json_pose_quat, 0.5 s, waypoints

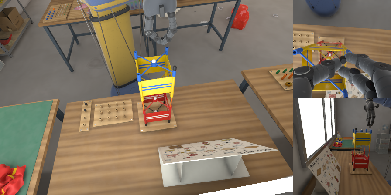R 684 -70 497, -3 11 -99, 42 90 9, 0, tips 0 -12 176, 15 15 179, -15 2 175. Base. Camera 1150 -403 869, -54 27 -80, 53 85 -7
{"arm": {"position": [0.684, -0.070, 0.497], "rotation": [0.027, -0.215, -0.975, -0.052], "gripper": 0.000, "thumb": [0.000, -0.012, 0.176], "index": [0.015, 0.015, 0.179], "middle": [-0.015, 0.002, 0.175]}, "base": [0.000, 0.000, 0.000]}

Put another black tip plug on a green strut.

{"arm": {"position": [0.692, -0.050, 0.484], "rotation": [0.025, -0.214, -0.975, -0.057], "thumb": [0.000, -0.003, 0.172], "index": [0.015, 0.002, 0.174]}, "base": [0.000, 0.000, 0.001]}
